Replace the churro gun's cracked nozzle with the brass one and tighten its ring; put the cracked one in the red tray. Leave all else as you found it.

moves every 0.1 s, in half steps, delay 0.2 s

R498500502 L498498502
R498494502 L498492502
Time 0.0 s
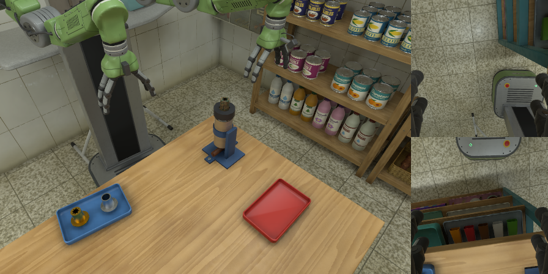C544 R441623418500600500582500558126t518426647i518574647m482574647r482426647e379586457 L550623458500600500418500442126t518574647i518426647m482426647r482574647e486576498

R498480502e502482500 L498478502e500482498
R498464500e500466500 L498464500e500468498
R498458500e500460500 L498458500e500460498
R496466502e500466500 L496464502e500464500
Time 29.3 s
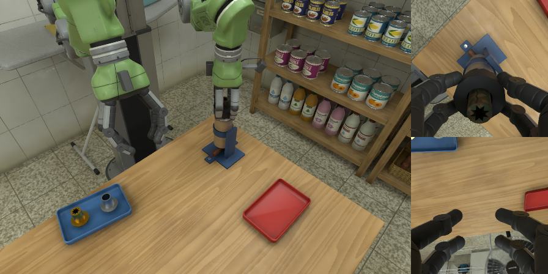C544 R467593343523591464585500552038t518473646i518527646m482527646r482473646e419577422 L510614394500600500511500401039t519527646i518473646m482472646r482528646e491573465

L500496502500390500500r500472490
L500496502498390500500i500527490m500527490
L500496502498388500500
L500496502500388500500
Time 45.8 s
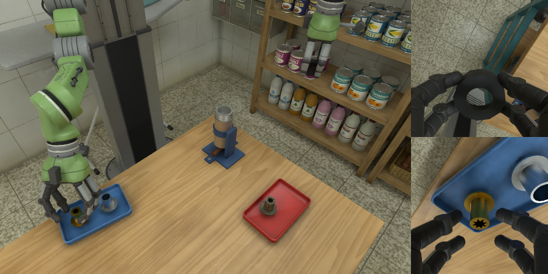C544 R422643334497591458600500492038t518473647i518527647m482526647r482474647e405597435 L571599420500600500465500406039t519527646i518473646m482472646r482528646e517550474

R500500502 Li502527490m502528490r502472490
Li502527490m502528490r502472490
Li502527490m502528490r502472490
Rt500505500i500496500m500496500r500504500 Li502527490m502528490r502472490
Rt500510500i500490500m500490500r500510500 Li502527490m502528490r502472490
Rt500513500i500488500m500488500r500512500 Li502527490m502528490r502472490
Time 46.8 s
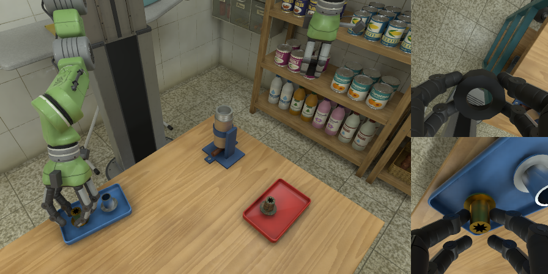C544 R422644334497591458600500492021t518482647i518519647m482517647r482483647e405597434 L571599420500600500465500406039t519527646i518473646m482472646r482528646e517550474

R498488502 Li502527490m502528490r502472490
R500474502t500509498i500487496m500496499r500504499 Li502527490m502528490r502472490
R500456502t500509497 Li502527490m502528490r502472490
R500444502 Li502527490m502528490r502472490
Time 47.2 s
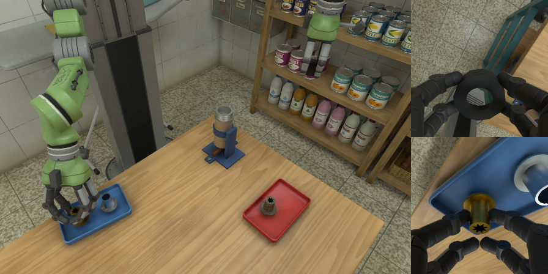C544 R422644334497591458600500492018t518483646i518518646m482507642r482493642e405597434 L571599420500600500465500406039t519527646i518473646m482472646r482528646e517550474

R498438500 Li502527490m502528490r502472490
R498446502 Li502527490m502528490r502472490
R500468502 Li502527490m502528490r502472490
Li502527490m502528490r502472490
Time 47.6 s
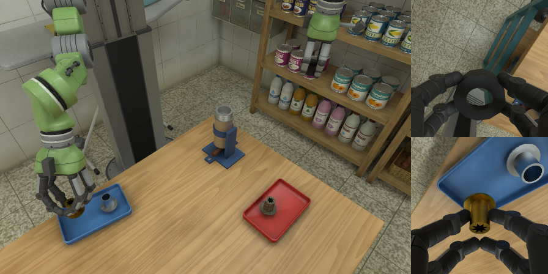C544 R422633334497591458600500492018t518483646i518518646m482507643r482493643e405594433 L571599420500600500465500406039t519527646i518473646m482472646r482528646e517550474

Li502527490m502528490r502472490
Li502527490m502528490r502472490
R503496506500498500500 Li502527490m502528490r502472490
R522488516502490500500 Li502527490m502528490r502472490
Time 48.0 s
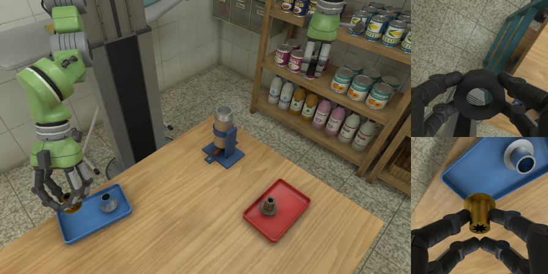C544 R422629334497591458600500492018t518483646i518518646m482507643r482493643e405593432 L571599420500600500465500406039t519527646i518473646m482472646r482528646e517550474

R543478529504484500500 Li502527490m502528490r502472490
R564468541504478500500 Li502527490m502528490r502472490
R577462548506472501500 Li502527490m502528490r502472490
R583462553506470501500 Li502527490m502528490r502472490
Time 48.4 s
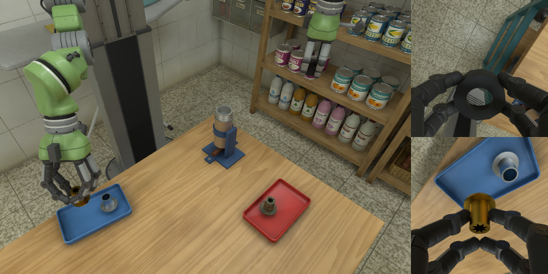C544 R428626338500591459600501500018t518483646i518518646m482507643r482493643e406592433 L571599420500600500465500406039t519527646i518473646m482472646r482528646e517550474

R583462553506468501500e516490504 Li502527490m502528490r502472490
R583462553504468500500e516490500 Li502527490m502528490r502472490
R583460553504468498500e518488498 Li502527490m502528490r502472490
R583460553504470498500 Li502527490m502528490r502472490
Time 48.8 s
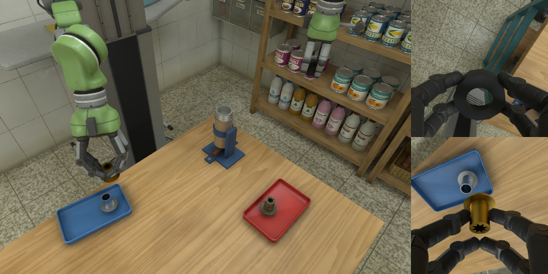C544 R446619348507593463597501522018t518483646i518518646m482507643r482493643e409590435 L571599420500600500465500406039t519527646i518473646m482472646r482528646e517550474

R583462553504468498500 Li502527490m502528490r502472490
R585466553502468498500 Li502527490m502528490r502472490
R585466553502468498500 Li502527490m502528490r502472490
R585468553500468498500 Li502527490m502528490r502472490
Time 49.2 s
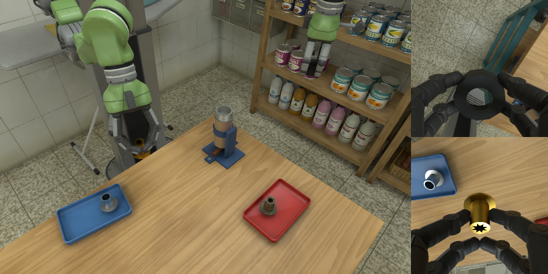C544 R464611360515593468590501544018t518483646i518518646m482507643r482493643e412587436 L571599420500600500465500406039t519527646i518473646m482472646r482528646e517550474

R587472555500468496500 Li502527490m502528490r502472490
R585474555500468496500 Li502527490m502528490r502472490
R585478555498468496500 Li502527490m502528490r502472490
R587480555498468496500 Li502527490m502528490r502472490
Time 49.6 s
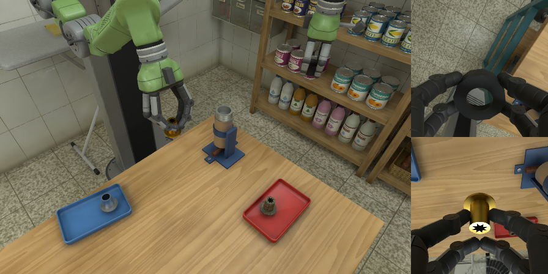C544 R482605371523593472578500563018t518483646i518518646m482507643r482493643e418583435 L571599420500600500465500406039t519527646i518473646m482472646r482528646e517550474

R587484555498468496500 Li502527490m502528490r502472490
R585488555496466496500 Li502527490m502528490r502472490
R579492553497468494500 Li502527490m502528490r502472490
R566494543497474494500 Li502527490m502528490r502472490
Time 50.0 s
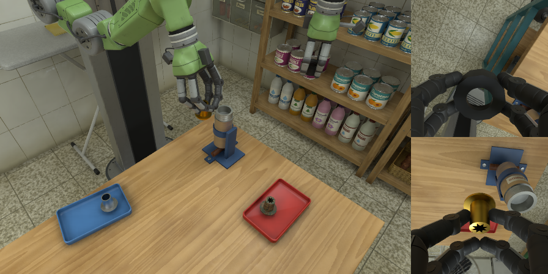C544 R499602381530592476563499577018t518483646i518518646m482507643r482493643e425581435 L571599420500600500465500406039t519527646i518473646m482472646r482528646e517550474

R549496531496482496500 Li503527491m503528490r503472490
R522498516 Li503527491m503528490r503472490
R503498506 Li503527490m503528490r503472490
Li503527490m503528490r503472490
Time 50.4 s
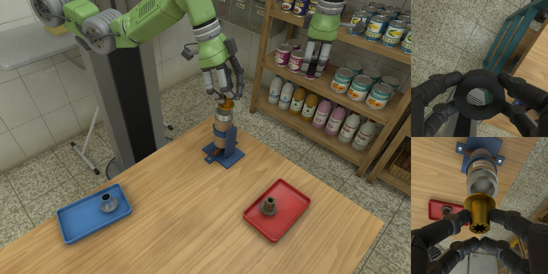C544 R515601391537591480547500588018t518483646i518518646m482507643r482493643e431580436 L571599420500600500465500406039t519527646i518473646m482472646r482528646e517550474

Li503527490m503528490r503472490
Li503527490m503528490r503472490
Li503527490m503528490r503472490
Li503527490m503528490r503472490
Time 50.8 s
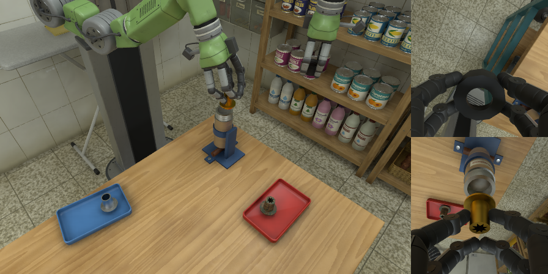C544 R514601391537591480547500588018t518483646i518518646m482507643r482493643e431580436 L571599420500600500465500406039t519527646i518473646m482472646r482528646e517550474

Li503527490m503528490r503472490
Li503527490m503528490r503472490
R496498500 Li503527490m503528490r503472490
Li503527490m503528490r503472490
Li503527490m503528490r503472490
R496504504 Li503527490m503528490r503472490
R491510505 Li503527490m503528490r503472490
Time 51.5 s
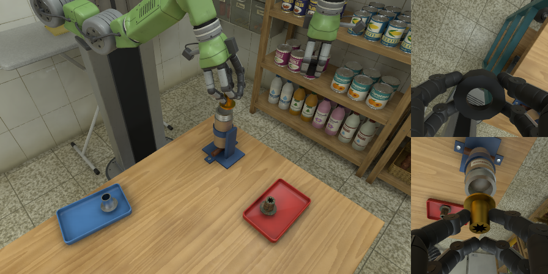C544 R514601391537591480547500588018t518483646i518518646m482507643r482493643e431580436 L571599420500600500465500406039t519527646i518473646m482472646r482528646e517550474

R491514507 Li503527490m503528490r503472490
R493514505 Li503527490m503528490r503472490
R496514504 Li503527490m503528490r503472490
R496512502 Li503527490m503528490r503472490
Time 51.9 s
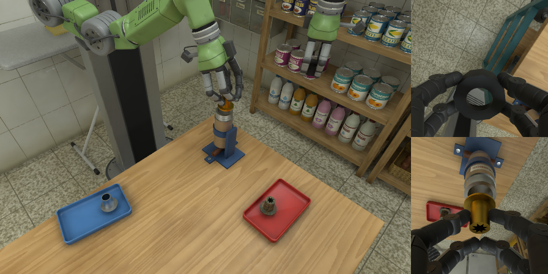C544 R513603391537591480547500588018t518483646i518518646m482507643r482493643e430582437 L571599420500600500465500406039t519527646i518473646m482472646r482528646e517550474

R496510502 Li503527490m503528490r503472490
R498510502 Li503527490m503528490r503472490
R498512502 Li503527490m503528490r503472490
R498514500 Li503527490m503528490r503472490
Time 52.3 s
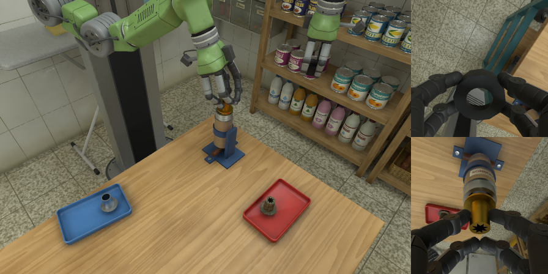C544 R513606392537591480547500588018t518484646i518518646m482507643r482493643e429583437 L571599420500600500465500406039t519527646i518473646m482472646r482528646e517550474

R500512498 Li503527490m503528490r503472490
Li503527490m503528490r503472490
Li503527490m503528490r503472490
Li503527490m503528490r503472490
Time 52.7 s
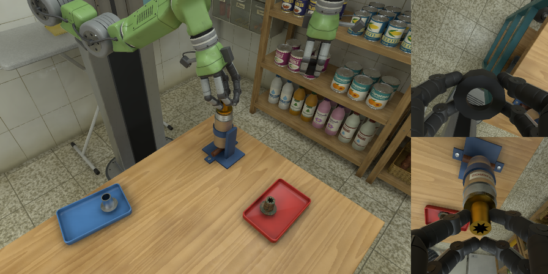C544 R513607392537591480547500588018t518484646i518518646m482507643r482493643e428584437 L571598420500600500465500406039t519527646i518473646m482472646r482528646e517550474

Li503527490m503528490r503472490
R500498498 Li503527490m503528490r503472490
R500486498e507500495 Li503527490m503528490r503472490
R500476500 Li503527490m503528490r503472490
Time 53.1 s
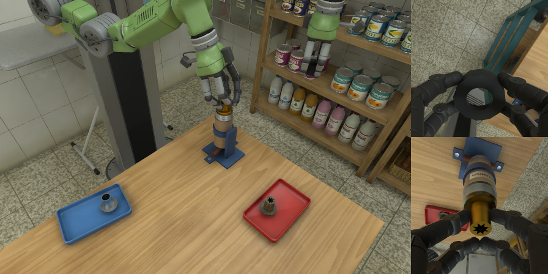C544 R513607392537591480547500588018t518484646i518518646m482507643r482493643e429584437 L571598420500600500465500406039t519527646i518473646m482472646r482528646e517550474

R500468502 Li503527490m503528490r503472490
R498472504 Li503527490m503528490r503472490
Li503527490m503528490r503472490
Li503527490m503528490r503472490
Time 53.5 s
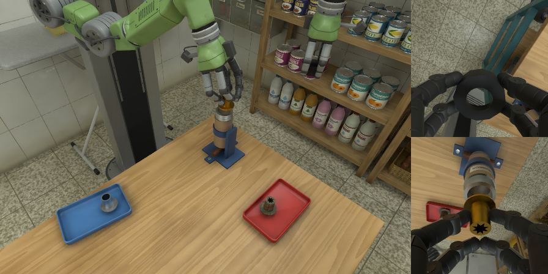C544 R513602391537591480547500588018t518484646i518518646m482507643r482493643e430583437 L571599420500600500465500406039t519527646i518473646m482472646r482528646e517550474

Li503527490m503528490r503472490
Li503527490m503528490r503472490
R500504498504500504500 Li503527490m503528490r503472490
R500510498507498509500 Li503527490m503528490r503472490
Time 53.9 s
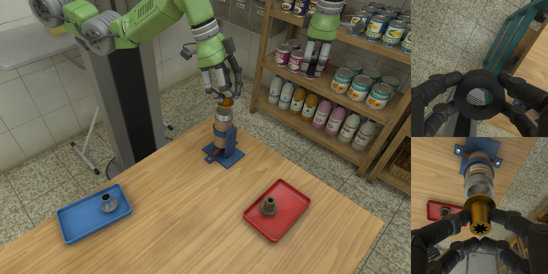C544 R513601392537591480547500588018t518484646i518518646m482507643r482493643e430582436 L571599420500600500465500406039t519527646i518473646m482472646r482528646e517550474

R500512500507498511500 Li503527490m503528490r503472490
R498514500505500509500 Li503527490m503528490r503472490
R498514502 Li503527490m503528490r503472490
R496512502 Li503527490m503528490r503472490
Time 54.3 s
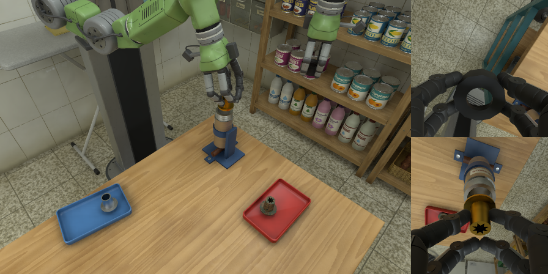C544 R513603391533593484546499589018t518484646i518518646m482507643r482493643e432580435 L571599420500600500465500406039t519527646i518473646m482472646r482528646e517550474

R496512502 Li503527490m503528490r503472490
R498510502 Li503527490m503528490r503472490
R498510500 Li503527490m503528490r503472490
R498514500 Li503527490m503528490r503472490
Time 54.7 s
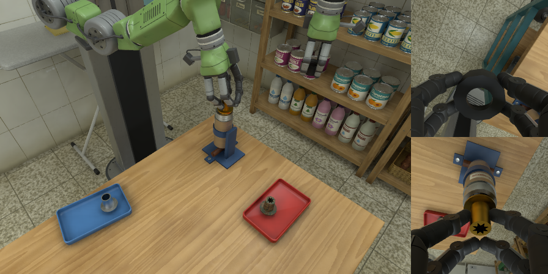C544 R513606392531594485547499589018t518484646i518518646m482507643r482493643e433580435 L571599420500600500465500406039t519527646i518473646m482472646r482528646e517550474

Li503527490m503528490r503472490
Li503527490m503528490r503472490
R502508498 Li503527490m503528490r503472490
Li503527490m503528490r503472490
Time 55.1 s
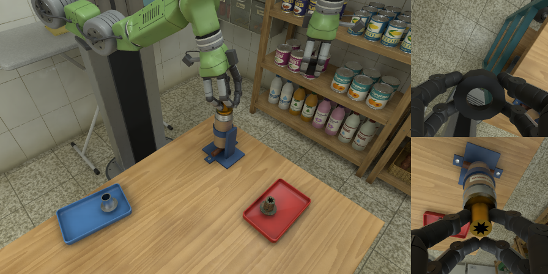C544 R513607392531594485546499589018t518484646i518518646m482507643r482493643e432581435 L571598420500600500465500406039t519527646i518473646m482472646r482528646e517550474

Li503527490m503528490r503472490
R500498500 Li503527490m503528490r503472490
R500486498 Li503527490m503528490r503472490
R500474498 Li503527490m503528490r503472490
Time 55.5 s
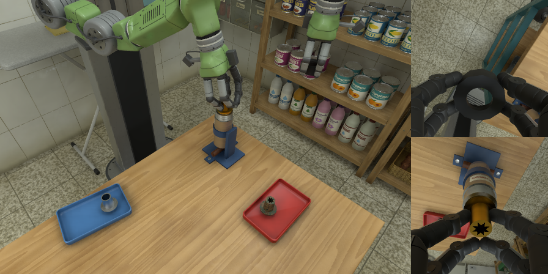C544 R513607392531594485546499589018t518484646i518518646m482507643r482493643e432581435 L571598420500600500465500406039t519527646i518473646m482472646r482528646e517550474

R500466500 Li503527490m503528490r503472490
R496474504 Li503527490m503528490r503472490
Li503527490m503528490r503472490
Li503527490m503528490r503472490
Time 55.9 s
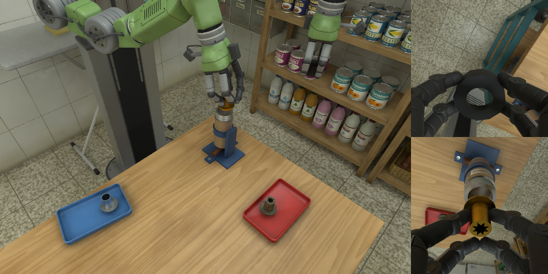C544 R514603391531594485547499589018t518484646i518518646m482507643r482493643e433579434 L571599420500600500465500406039t519527646i518473646m482472646r482528646e517550474

Li503527490m503528490r503472490
Li503527490m503528490r503472490
R500504500503500506500 Li503527490m503528490r503472490
R500510500508500515500 Li503527490m503528490r503472490
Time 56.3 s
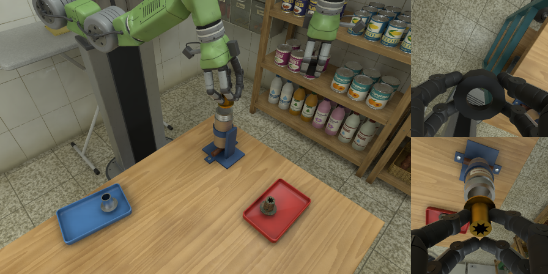C544 R513602392531594485547499589018t518484646i518518646m482507643r482493643e433578434 L571599420500600500465500406039t519527646i518473646m482472646r482528646e517550474

R502514500510500517500 Li503527490m503528490r503472490
R500516500509500513500 Li503527490m503528490r503472490
R498516500 Li503527490m503528490r503472490
R496514502502500502500 Li503527490m503528490r503472490
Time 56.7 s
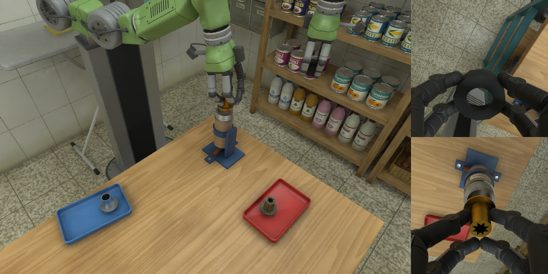C544 R514605391522597490547499589018t518484646i518518646m482507643r482493643e437575432 L571599420500600500465500406039t519527646i518473646m482472646r482528646e517550474

R496510502 Li503527490m503528490r503472490
R498510502 Li503527490m503528490r503472490
R498510500 Li503527490m503528490r503472490
R498512500 Li503527490m503528490r503472490
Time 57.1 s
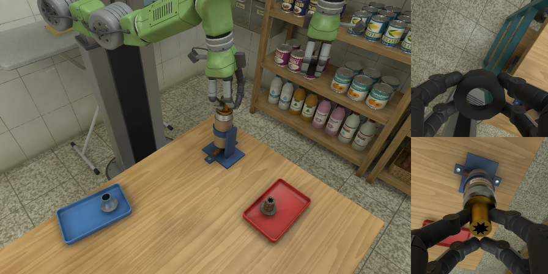C544 R514607391520598491547498588018t518484646i518518646m482507643r482493643e438575432 L571599420500600500465500406039t519527646i518473646m482472646r482528646e517550474

R500512500t500507498i500486495 Li503527490m503528490r503472490
Li503527490m503528490r503472490
Li503527490m503528490r503472490
Li503527490m503528490r503472490
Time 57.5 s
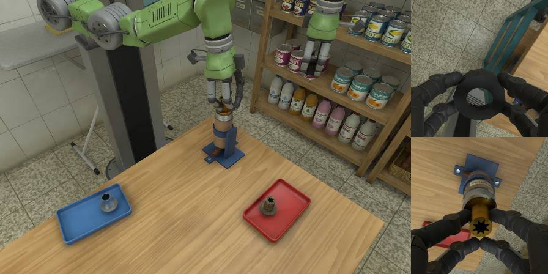C544 R513608392520598491547498588018t518484646i518518646m482507643r482493643e438575432 L571598420500600500465500406039t519527646i518473646m482472646r482528646e517550474

R500506498 Li503527490m503528490r503472490
R500498498 Li503527490m503528490r503472490
R500484498 Li503527490m503528490r503472490
R500474498 Li503527490m503528490r503472490
R498468500 Li503527490m503528490r503472490
R496474504t500510496 Li503527490m503528490r503472490
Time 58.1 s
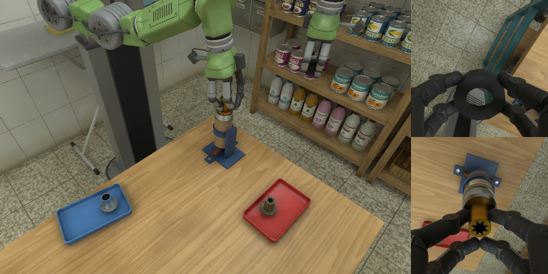C544 R514608391520598492547498588019t518483647i518517646m482507643r482493643e438575432 L571599420500600500465500406039t519527646i518473646m482472646r482528646e517550474

Lt498482494i503527490m503528490r503472490
Li503527490m503528490r503472490
R498498500 Li503527490m503528490r503472490
Li503528490m503529489r503472490
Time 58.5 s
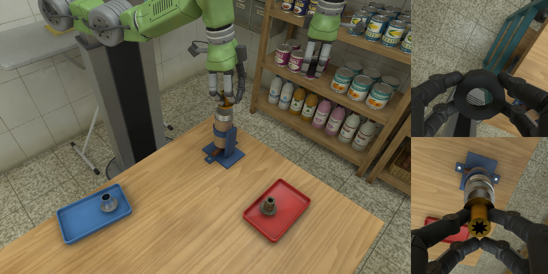C544 R514603391520598491547498588019t518483647i518517646m482507643r482493643e439572431 L571599420500600500465500406039t519527646i518473646m482472646r482528646e517550474

Lt499481493i503528490m503529489r503472490
R498504500503500506500 Li503528490m503529489r503472490
R500512502508500517500 Li503528489m503529489r503471489
R502514502508500519500 Lt499480493i503529489m503530488r503470489
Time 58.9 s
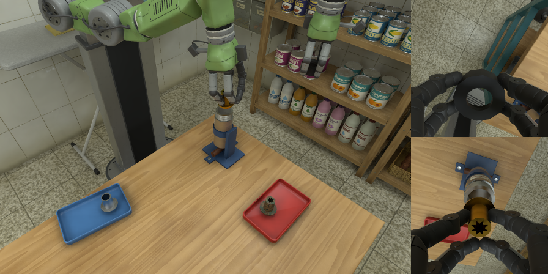C544 R514603391520598491547498588019t518483647i518517646m482507643r482493643e439572431 L571599420500600500465500406039t518528646i518473646m482472646r482528646e517550474

R502514500506500515500 Li503530489m503531488r503470489
R498514500505500509500 Lt499479493i503530489m503531488r503469489
R496512500 Li503530489m503531488r503470489
R496512502 Li503530489m503531488r503470489
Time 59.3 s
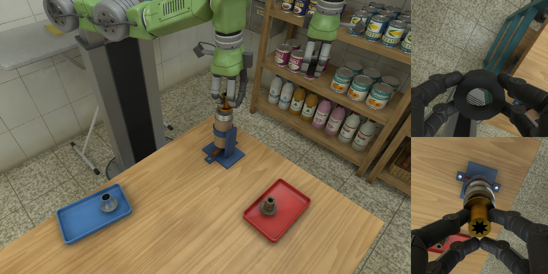C544 R514606391508600497547499588019t518483647i518517646m482507643r482493643e444567429 L571599420500600500465500406039t518527646i518473646m482472646r482528646e517550474

R496510502 Li503530489m503530488r503470489
R498510502 Lt499480493i503529489m503530488r503470489
R498512502 Li503529489m503530488r503470489
R500512500 Li503529489m503530488r503470489
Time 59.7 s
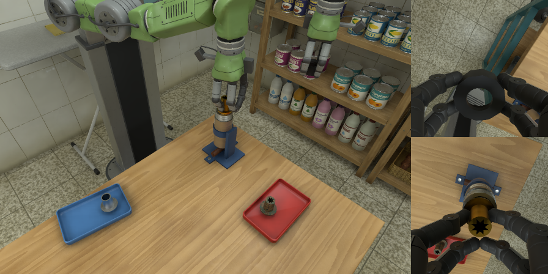C544 R514609391507600498547499588018t518483646i518517646m482507643r482493643e444568428 L571599420500600500465500406039t518527646i518473646m482472646r482528646e517550474

Li503530489m503531488r503470489
R500510500 Li503530489m503531488r503470489
Li503530489m503531488r503470489
Li503530489m503531488r503470489
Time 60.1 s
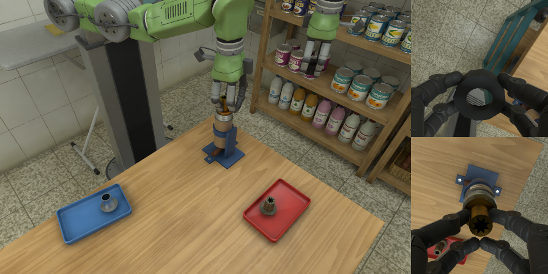C544 R514609391507600497547499588018t518484646i518518646m482507643r482493643e445568428 L571598420500600500465500406039t518528646i518473646m482472646r482528646e517550474

R500500500 Li503530489m503531488r503470489
R500488500 Li503530489m503531488r503470489
R500476500 Li503530489m503531488r503470489
R498468502 Li503530489m503531488r503470489
R496474504 Li503530489m503531488r503470489
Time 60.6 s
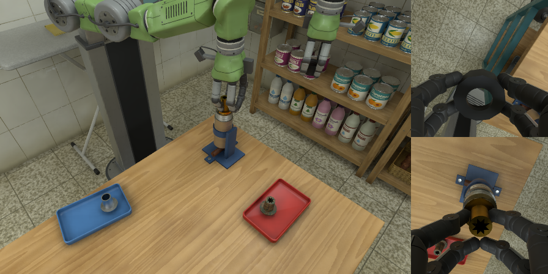C544 R514609391507600498547499588019t518483646i518518646m482507643r482493643e445568428 L571599420500600500465500406039t518528646i518473646m482472646r482528646e517550474

Lt500480493i503530489m503531488r503470489
Li503530489m503531488r503470489
Li503530489m503530488r503470489
Lt499480493i503529489m503530488r503470489
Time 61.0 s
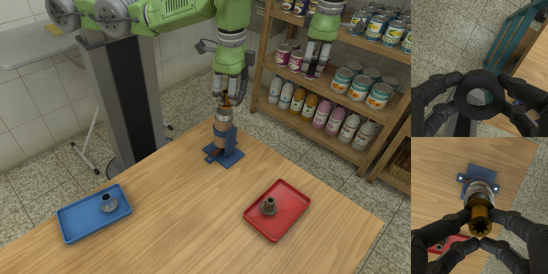C544 R514604391507600498547499588019t518483646i518518646m482507643r482493643e445565428 L571599420500600500465500406039t518527646i518473646m482472646r482528646e517550474

R496502500502500502500 Li503529489m503530488r503470489
R496508502504500504500 Li503529489m503530489r503470489
R496512502505500507500 Li503529489m503530488r503470489
R496512502507500509500 Li503529489m503530488r503470489
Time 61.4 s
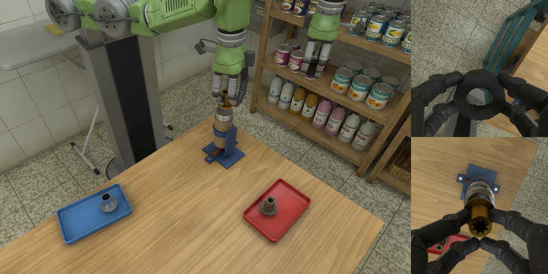C544 R514604391506600498547499588019t518483646i518518646m482507643r482493643e445565428 L571599420500600500465500406039t519527646i518473646m482472646r482528646e517550474

R496510500505500507500 Li503529489m503530488r503470489
R496506500504500504500t500509497i501487495 Li503529489m503530488r503470489
R498502500i501487495 Li503529489m503530488r503470489
Ri501487495 Li503529489m503530488r503470489
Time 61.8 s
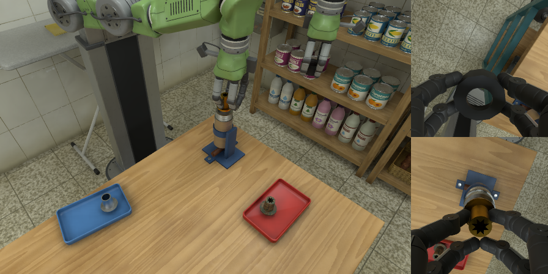C544 R514607391501600502547497588019t518483646i518518646m482507643r482493643e447563427 L571599420500600500465500406039t519527646i518473646m482472646r482528646e517550474

Ri501487495 Li503529489m503530488r503470489
Ri501487496 Li503529489m503530488r503470489
Ri501487496 Li503529489m503530488r503470489
R496500502i501487496 Li503529489m503530488r503470489
R496500504i501487495 Li503529489m503530488r503470489
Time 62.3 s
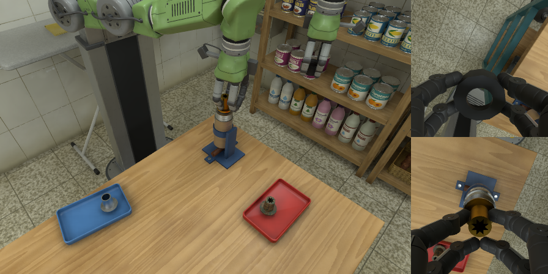C544 R514608391500600503547497588019t518483646i518518646m482507643r482493643e448563426 L571599420500600500465500406039t519527646i518473646m482472646r482528646e517550474

R496502504i501487495 Li503529489m503530488r503470489
R496504502i501487495 Li503529489m503530488r503470489
R496506502502500500500i501487495 Li503529489m503530488r503470489
R498508502i501487495 Li503529489m503530488r503470489
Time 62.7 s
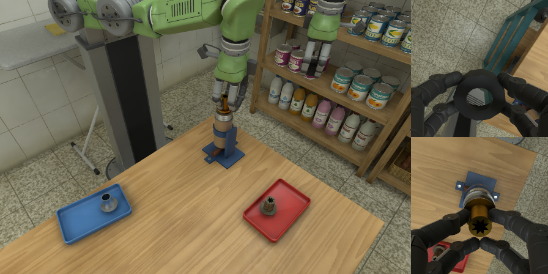C544 R514608392500600503547497588019t518483646i518518646m482507643r482493643e447563426 L571599420500600500465500406039t519527646i518473646m482472646r482528646e517550474

R498506502500500500500i501487495 Li503529489m503530488r503470489
R496506502i501487496 Li503529489m503530488r503470489
Ri501488496 Li503529489m503530488r503470489
Ri501488496 Li503529489m503530488r503470489
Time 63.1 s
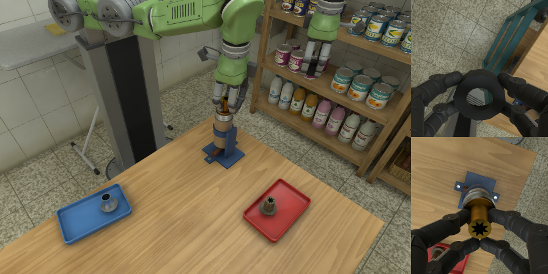C544 R514610392500600504547497588018t518483646i518517646m482507643r482493643e448564426 L571599420500600500465500406039t519527646i518473646m482472646r482528646e517550474

Ri501487495 Li503529489m503530488r503470489
R498500500i501487495 Li503529489m503530488r503470489
Ri501487495 Li503529489m503530488r503470489
Rt500508497i501489496 Li503529489m503530488r503470489
Rt500504499i501495499m500499500r500501500 Li503529489m502530488r503470489
Rt500499500i500501500m500501500r500499500 Li503529489m502530488r503470489
